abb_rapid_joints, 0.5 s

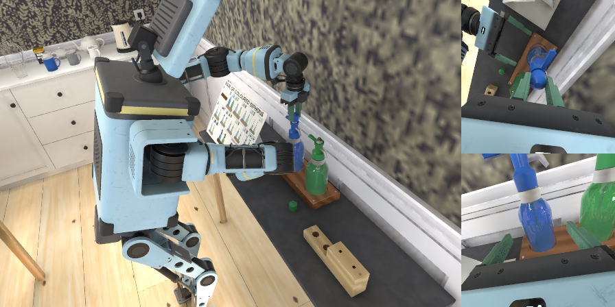R joints 93 6 -128 101 -12 -103 126, 503 -26 120, 99 -2 -14, -2 -100 0, 110. L joints 116 -1 -91 55 94 -92 163, 576 -24 284, 0 0 -100, 96 30 0, 29. Torso joints 452. Base. Camera -20 -923 941, 26 75 -61, 91 -40 -11
T_ROB_R: MoveAbsJ [92.9,6.3,-128.0,101.2,-11.6,-103.2,126.4], vmax, fine, tool0;
T_ROB_R: g_MoveTo 109.5;
T_ROB_L: MoveAbsJ [116.2,-1.5,-90.9,54.6,94.5,-92.2,163.3], vmax, fine, tool0;
T_ROB_L: g_MoveTo 29.2;
Set_torso [451.7];
Set_base [0.0,0.0,0.0];

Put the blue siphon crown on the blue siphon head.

T_ROB_R: MoveAbsJ [91.6,7.8,-125.3,98.8,-13.6,-99.9,124.1], vmax, fine, tool0;
T_ROB_L: MoveAbsJ [116.1,-1.5,-91.0,54.8,94.4,-92.1,163.4], vmax, fine, tool0;
T_ROB_L: g_MoveTo 0.0;
Set_base [0.2,0.1,0.0];
